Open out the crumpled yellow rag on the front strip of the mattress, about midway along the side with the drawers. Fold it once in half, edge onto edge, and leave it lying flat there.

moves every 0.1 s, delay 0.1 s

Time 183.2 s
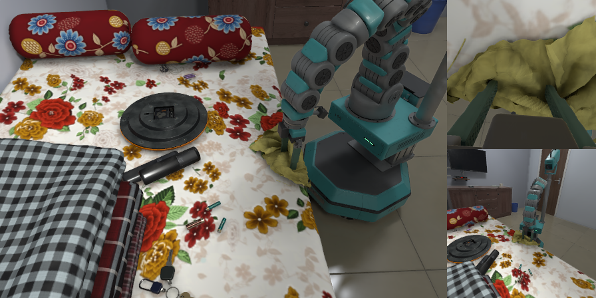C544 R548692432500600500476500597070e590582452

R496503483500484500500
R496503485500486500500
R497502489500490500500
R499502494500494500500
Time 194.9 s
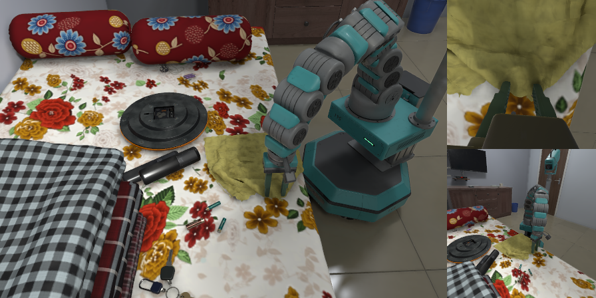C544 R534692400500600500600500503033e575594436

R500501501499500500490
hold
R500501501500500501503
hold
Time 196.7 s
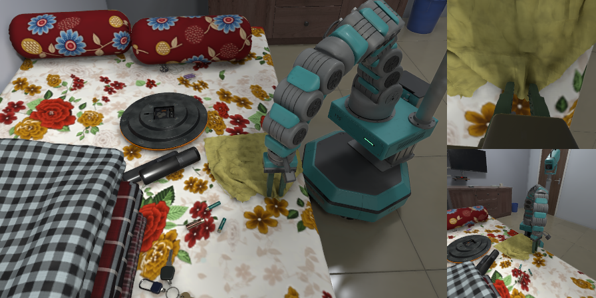C544 R534692399500600499600500503019e575594436

hold
R500501501500500500503
R500501501500500500496
hold
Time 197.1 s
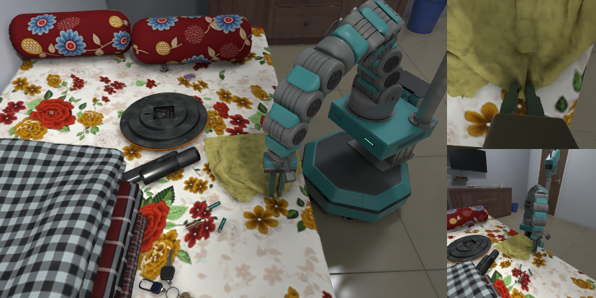C544 R534692399500600499600500503010e575594436

hold
hold
hold
R501501501500500500504
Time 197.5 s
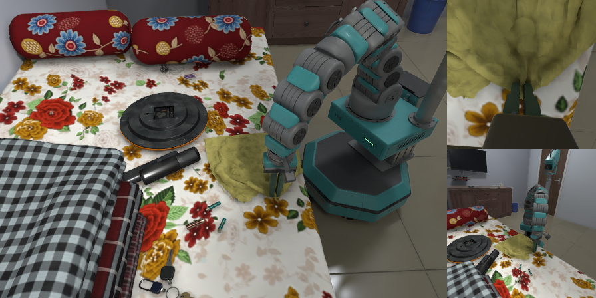C544 R534692399500600499600500503005e575594436

R500501501500500500495
hold
hold
hold
hold
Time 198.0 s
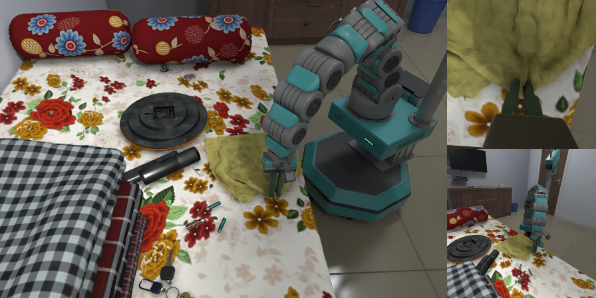C544 R534692399500600499600500503008e575594437

hold
hold
hold
R501502501
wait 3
R500494504
R500488509501500500500
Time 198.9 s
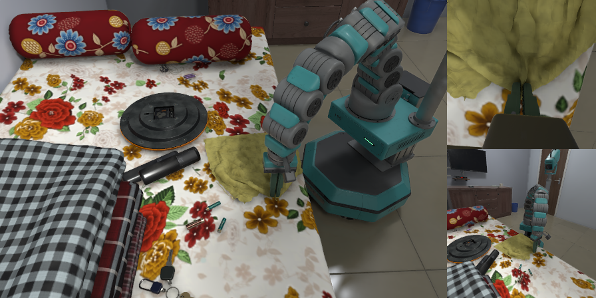C544 R534692399500600499600500503003e575594436

R500478516
R499473522501500500500
R497477530
R496487536501500499500
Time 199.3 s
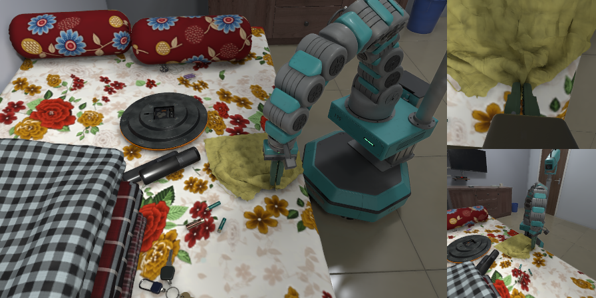C544 R534684405499600500600501503003e578588441

R496497539
R496506537
R497514533
R498517527
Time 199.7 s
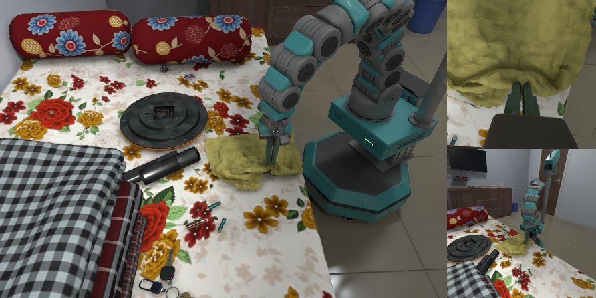C544 R532682421500600500600500503003e578583449

R498516520
R499511514
R499505508
hold
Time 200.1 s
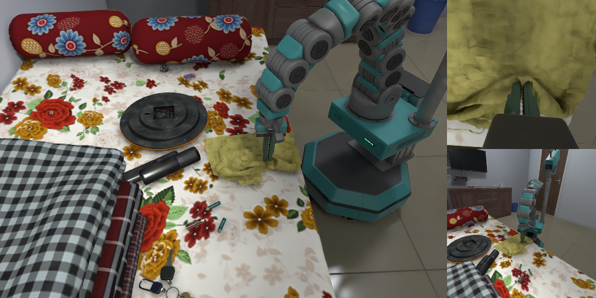C544 R531689430500600500600500503003e577585453

hold
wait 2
R500499500500500500521
hold
hold
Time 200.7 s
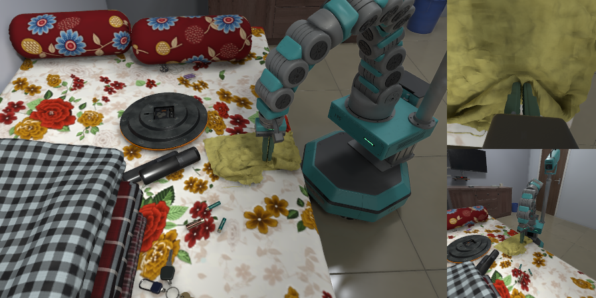C544 R531689431500600501600500503003e577585453

hold
hold
hold
hold
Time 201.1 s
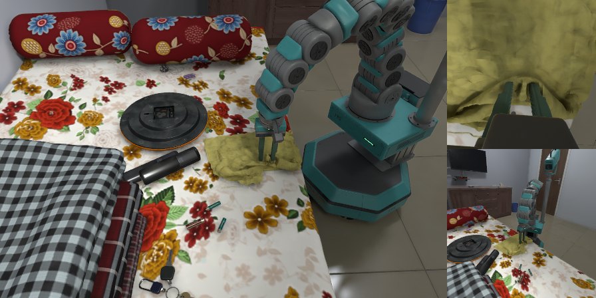C544 R531689431500600501600500503024e577585453

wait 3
R500495501
R501490501500500500504
R501482499
R501476496500500500528
R503475491
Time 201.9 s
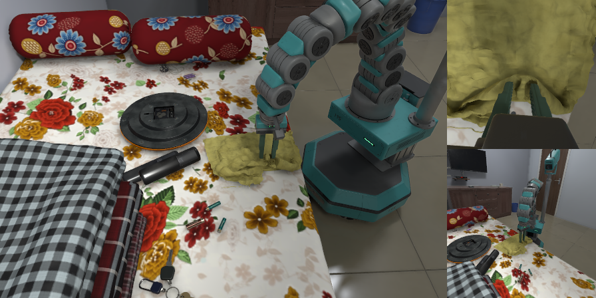C544 R531685431500600501600500503024e578583453

R504478486499500500536
R504485489
R502491493
R500495497
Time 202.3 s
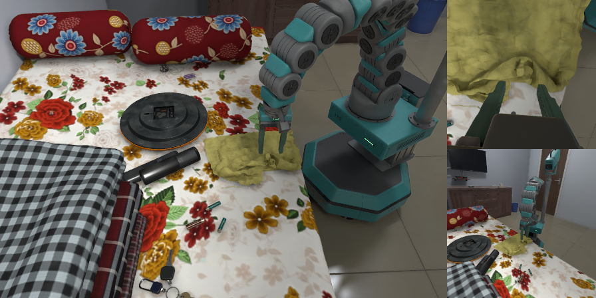C544 R533676426500600500600500503050e581579453

hold
hold
R500499500
hold
